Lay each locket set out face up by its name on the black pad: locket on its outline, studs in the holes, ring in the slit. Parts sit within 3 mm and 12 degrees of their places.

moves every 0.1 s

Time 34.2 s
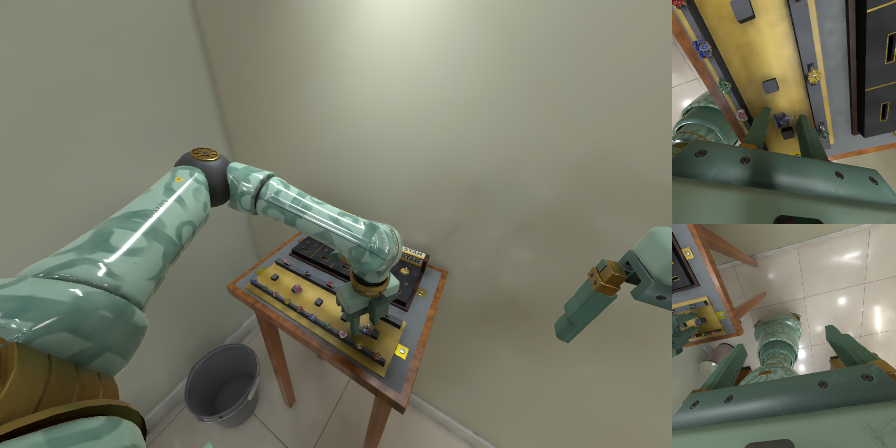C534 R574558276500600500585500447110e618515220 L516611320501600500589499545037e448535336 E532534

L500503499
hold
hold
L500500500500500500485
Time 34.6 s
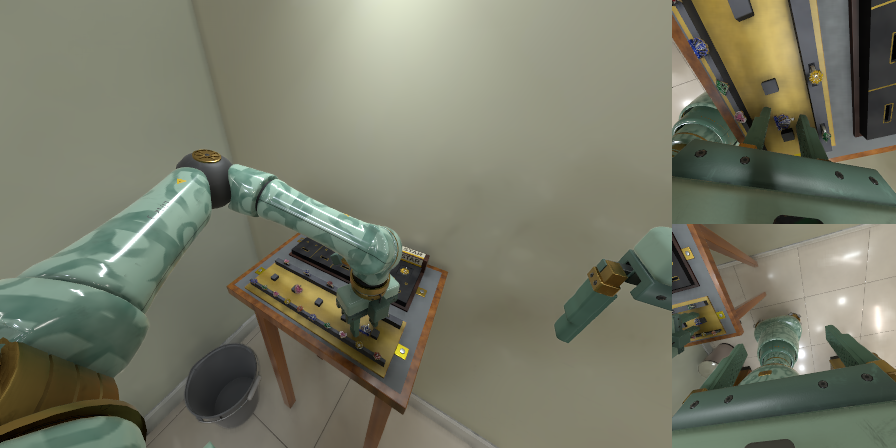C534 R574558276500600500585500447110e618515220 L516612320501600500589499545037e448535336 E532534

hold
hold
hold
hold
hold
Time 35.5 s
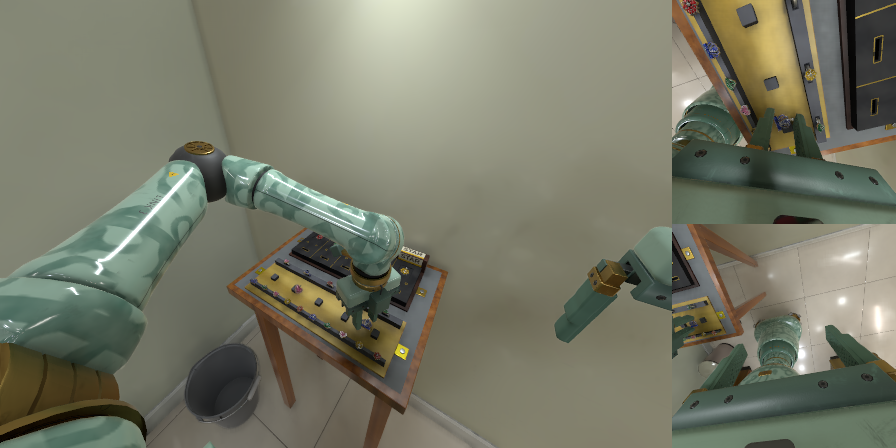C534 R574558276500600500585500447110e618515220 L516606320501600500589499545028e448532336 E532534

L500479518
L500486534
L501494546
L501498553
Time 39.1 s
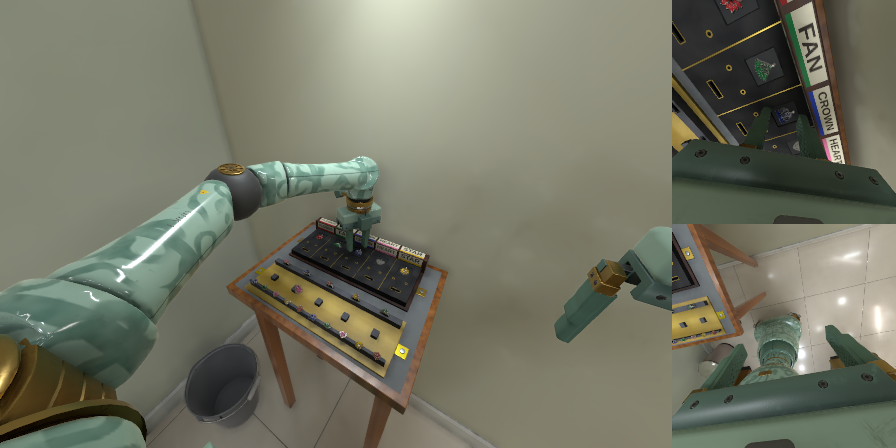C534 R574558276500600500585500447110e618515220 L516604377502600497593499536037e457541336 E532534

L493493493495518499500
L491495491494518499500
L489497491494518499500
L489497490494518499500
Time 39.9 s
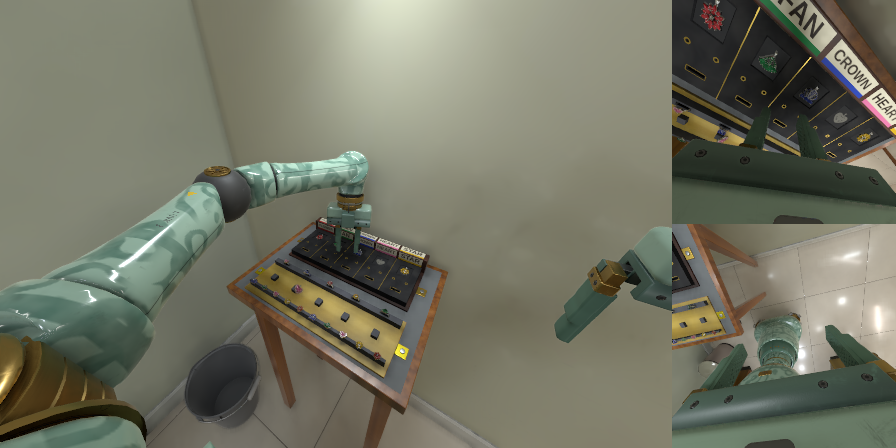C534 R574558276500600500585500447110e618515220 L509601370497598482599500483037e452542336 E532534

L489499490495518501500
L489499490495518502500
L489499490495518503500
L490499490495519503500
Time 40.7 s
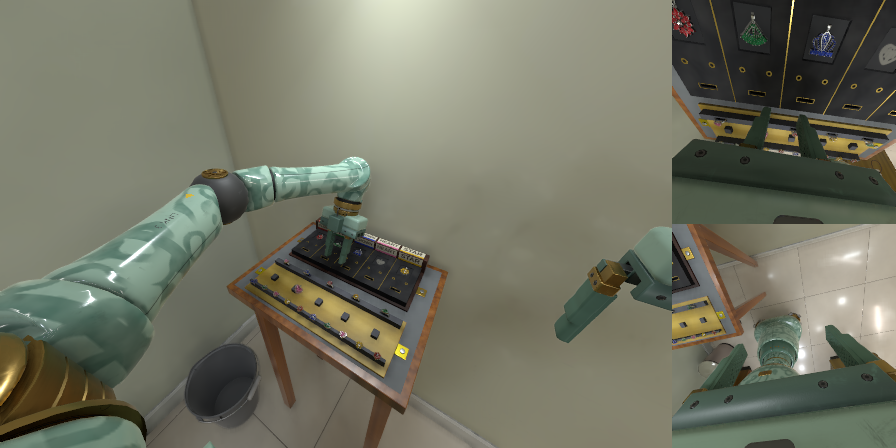C534 R574558276500600500585500447110e618515220 L500601362479594475576500435037e450543336 E532534

L489499490496518504500
L490499490496518505500
L490499490497518505500
L490499490497518504500
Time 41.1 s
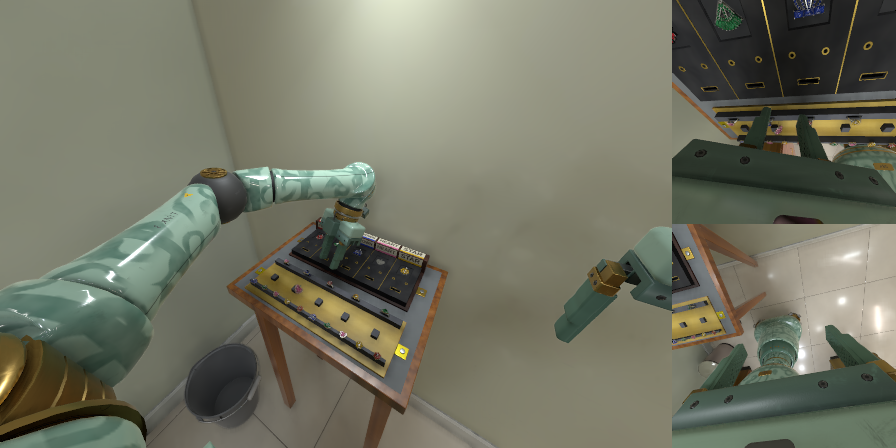C534 R574558276500600500585500447110e618515220 L495601357466591478556500417037e450543336 E532534

L489500490497518504500
L489500490498518505500
L490499490498518505500
L490499489498518505500e498493500
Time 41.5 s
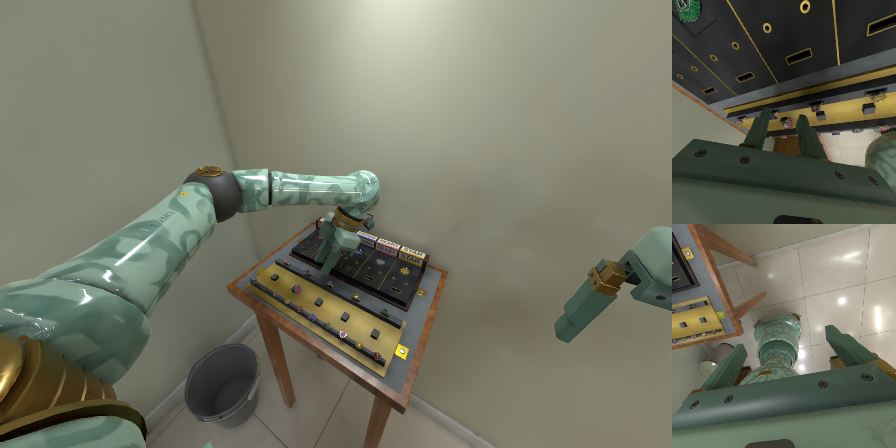C534 R574558276500600500585500447110e618515220 L491601353456588485532500405037e448542336 E532534

L489499489498518505500e498490500
L489499490499518505500e499490500
L489499490500518506500e497489499
L489499490500518506500e497491499
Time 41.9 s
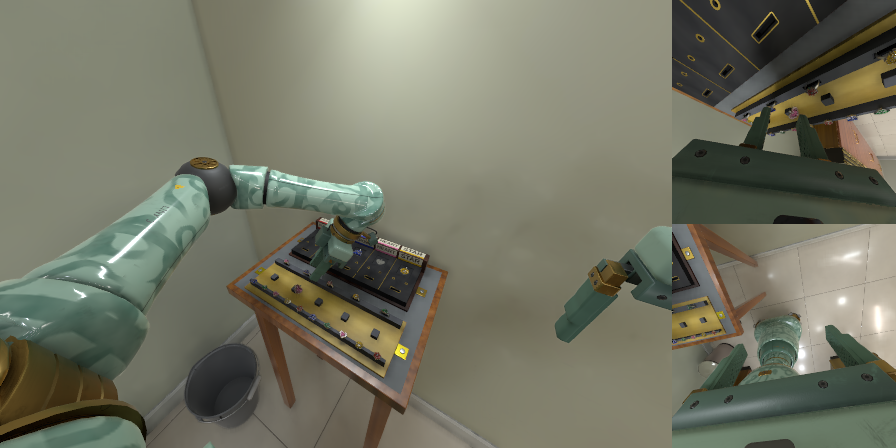C534 R574557276500600500585500447110e618515220 L486601349446584498505501400037e447538336 E532534

L490499490500518505500e496492499
L490501490500518505500e497492499
L490501490500517505500e497496500
L490501490501518505500
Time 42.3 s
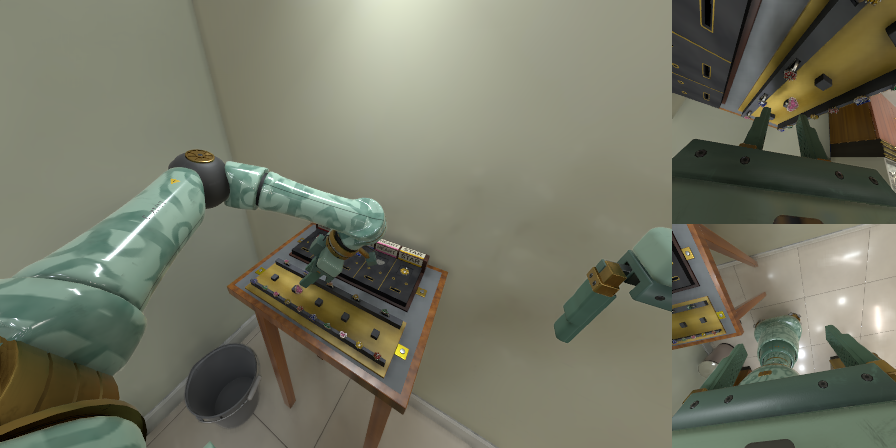C534 R574558276500600500585500447110e618515220 L482601345442580513479500402037e445535336 E532534

L491503491501518505500
L493503493502518505500
L495505495502516505500
L498505498502514504500
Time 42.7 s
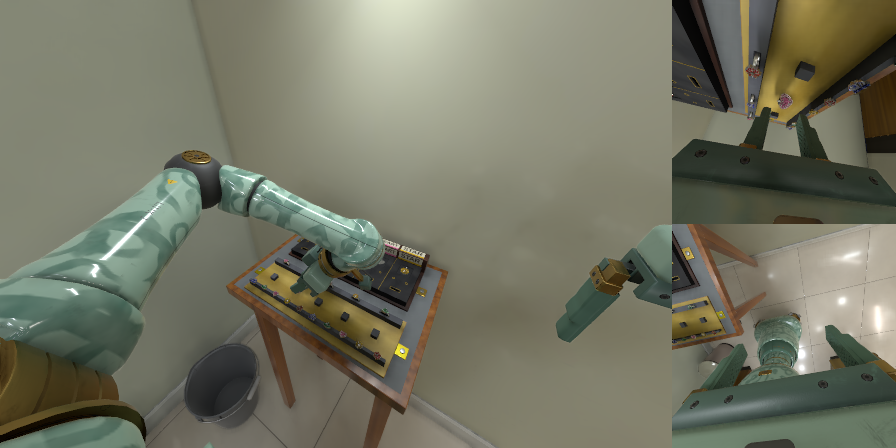C534 R574557276500600500585500447110e618515220 L479603342442575530455501411037e444536336 E532534

L500503499501510502500
L500501499500506501500
hold
L500500500
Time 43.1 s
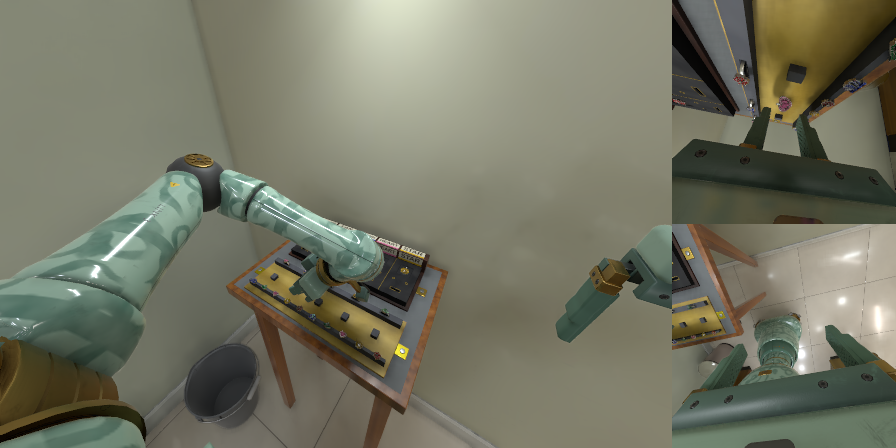C534 R574557276500600500585500447110e618515220 L479604342443574537446500416037e444537336 E532534

hold
hold
hold
L498505501
L497511503
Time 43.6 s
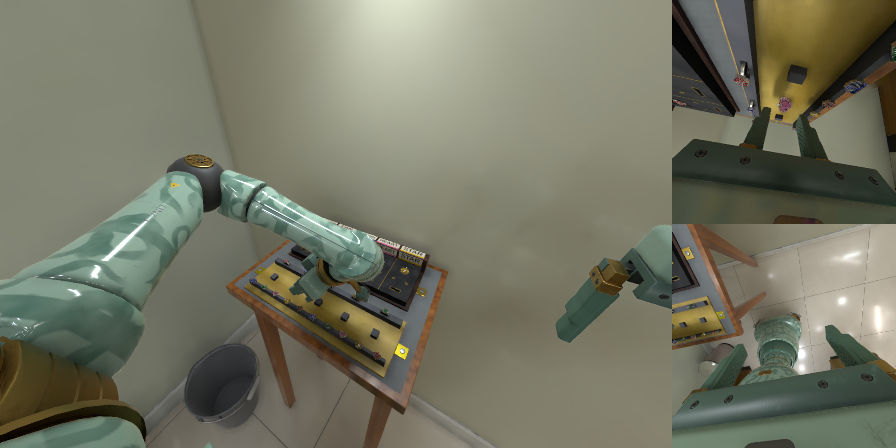C534 R574557276500600500585500447110e618515220 L479604342443574537446500416037e444538336 E532534

L496513504
L496511503
L497508501
L498504500
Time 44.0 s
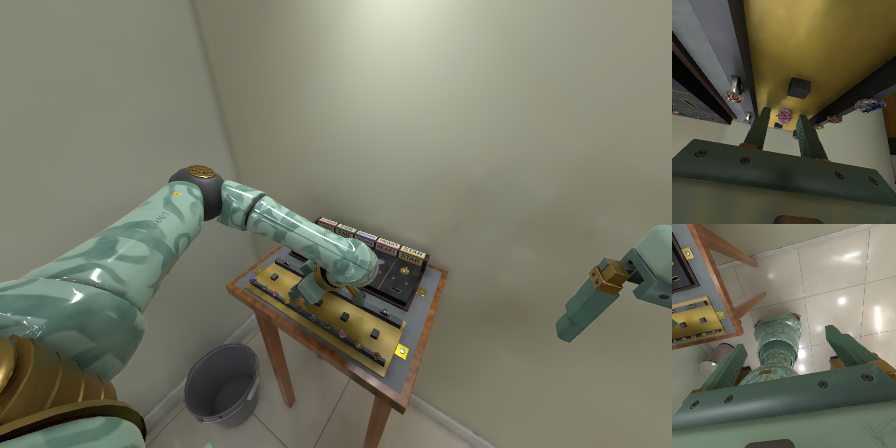C534 R574557276500600500585500447110e618515220 L477609344443574536446500416037e442542336 E532534

L499501500
hold
hold
L500500499500500500479
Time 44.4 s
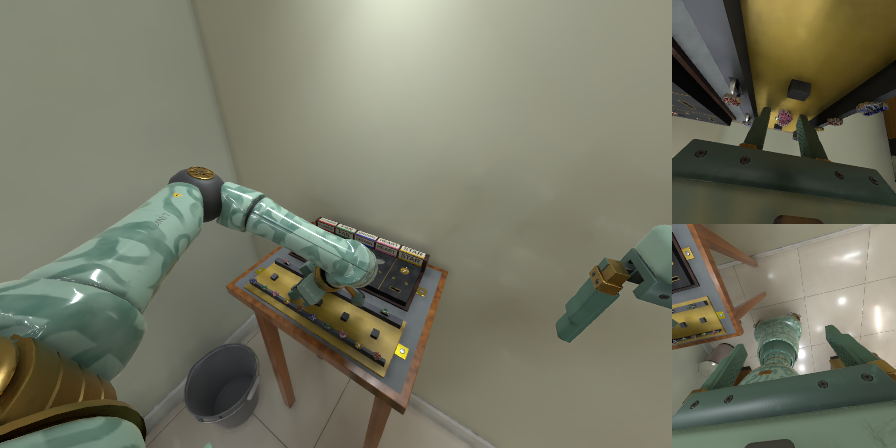C534 R574557276500600500585500447110e618515220 L477610344443574537446500416032e442542336 E532534

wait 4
L500499500500500500490
hold
hold
hold
L499493499
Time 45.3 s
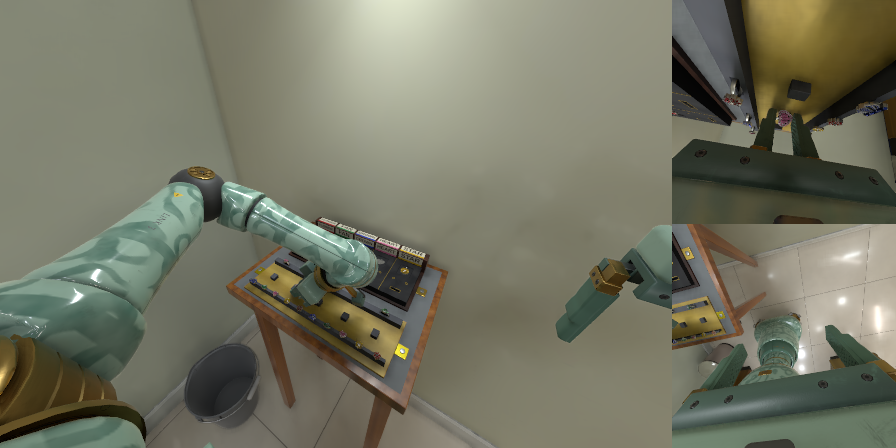C534 R574557276500600500585500447110e618515220 L477610344443574536446500416022e442542336 E532534

L499486499
L500479500499501498500
L503477501497502495500
L513479505495503492500
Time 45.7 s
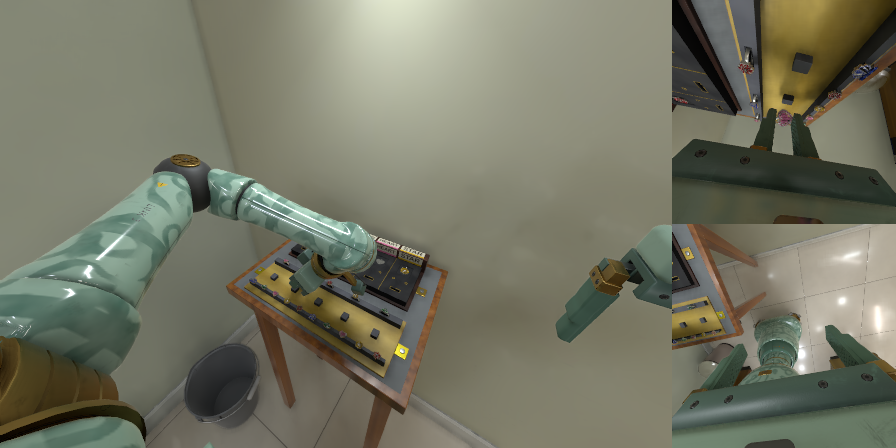C534 R574557276500600500585500447110e618515220 L478601344448578536444501417022e439537336 E532534

L525485511493504490500
L536492515492504490500
L543497518492504489500
L545500518492505489500
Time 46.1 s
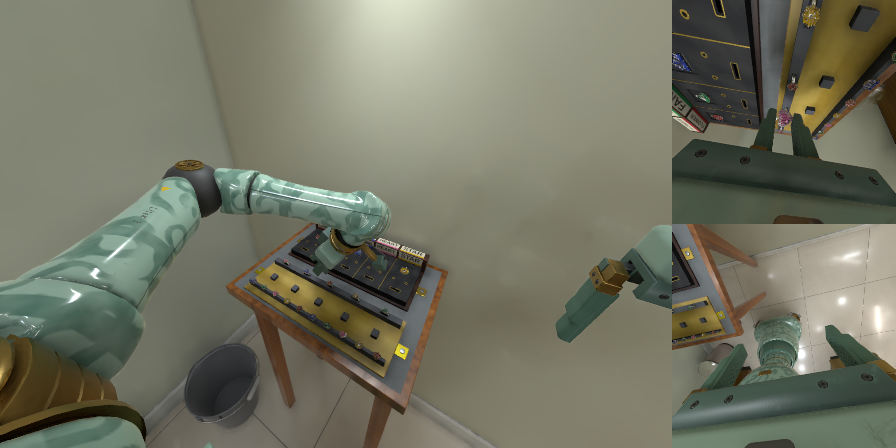C534 R573557276500600500585500447110e618515220 L494598351462588528440499420022e442539336 E532534

L546501519492505489500
L546500519492505489500
L546500519492505488500
L546500519492505488500e529519497
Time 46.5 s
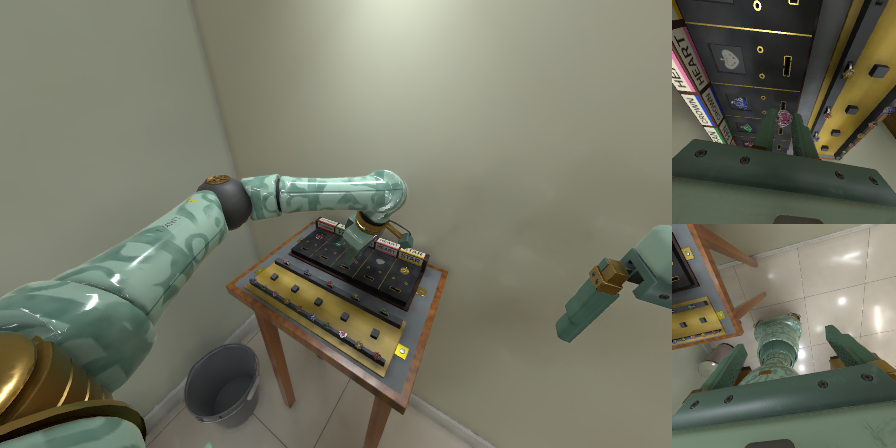C534 R573557276500600500585500447110e618515220 L513598359478596518434499425022e452546336 E532534

L545501518492504489500
L541502516492504490500
L535503514492505490500
L525507510492504490500
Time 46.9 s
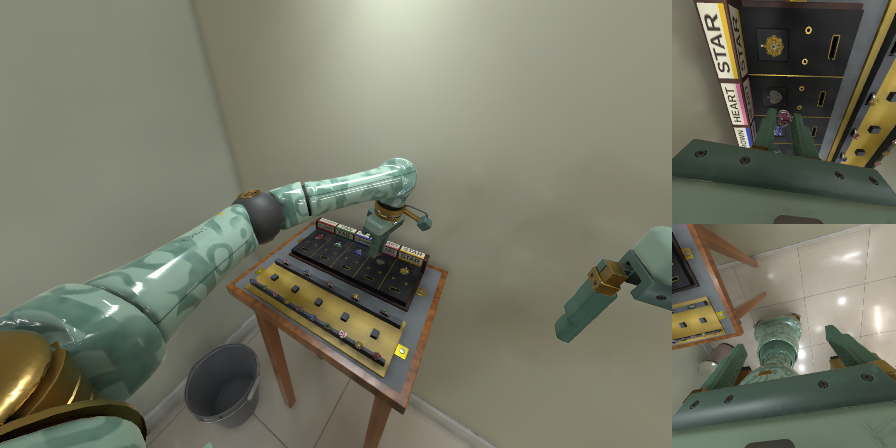C534 R574558276500600500585500447110e618515220 L529599366493600506429499429022e465552334 E532534

L515510506493503492500
L506509502495503494500
L502505501497502496500
L500502500
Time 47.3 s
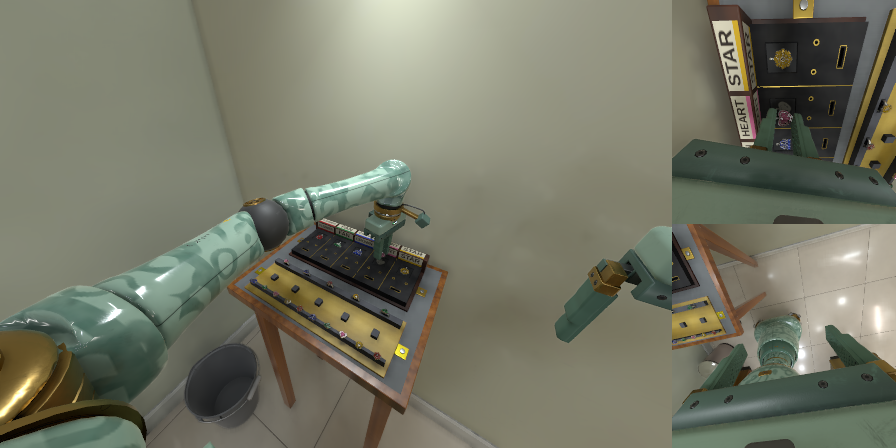C534 R574557276500600500585500447110e618515220 L532602367501600500427500432022e468555333 E532534

hold
hold
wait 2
L500505499500498500500
L500510499500496500500
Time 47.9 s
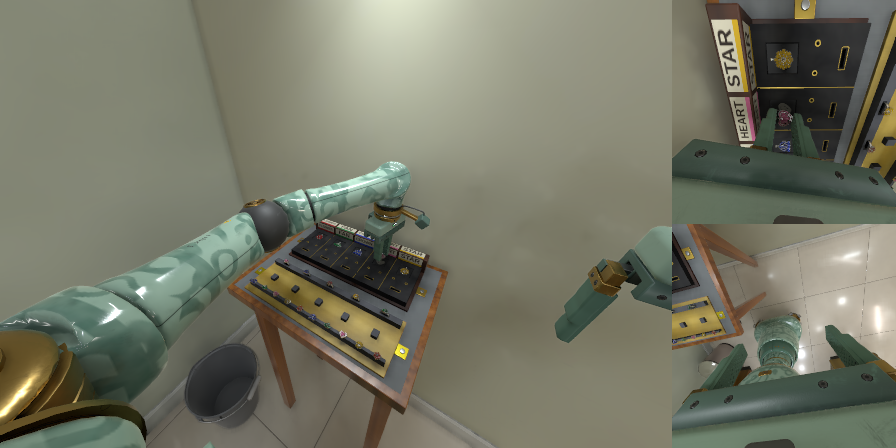C534 R574557276500600500585500447110e618515220 L532604367501600499428500430022e468555333 E532534

L500512499
L500509500
L500506499
L500503500500500500510
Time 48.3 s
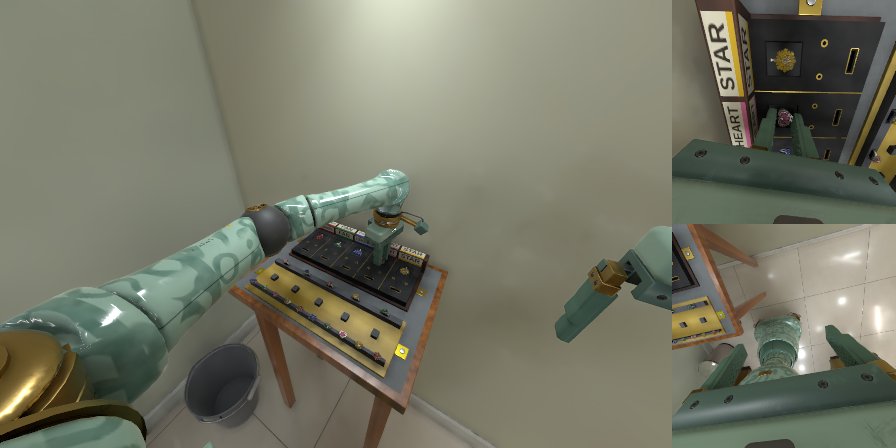C534 R574557276500600500585500447110e618515220 L532608367501600499429500429022e468558333 E532534

L500501500500500500505
hold
hold
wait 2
L499495499
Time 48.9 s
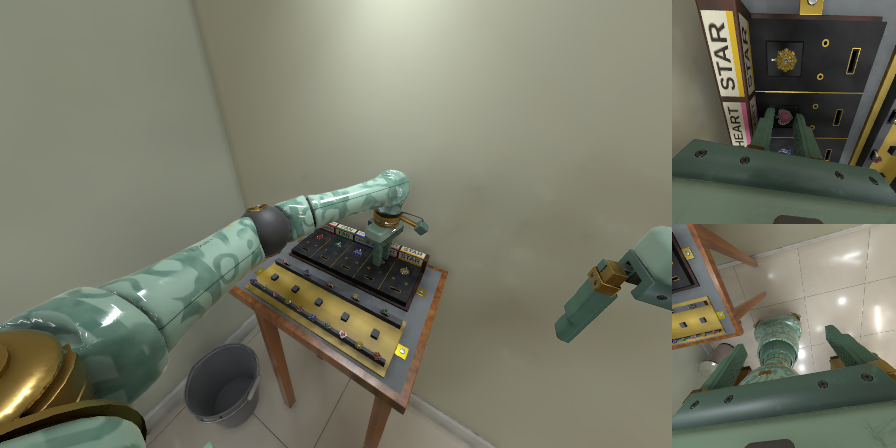C534 R574557276500600500585500447110e618515220 L532608367501600499430500429027e468558332 E532534

L499491499500499500500
L499488498500496500500
L497488496500492500500
L494489492500486500500
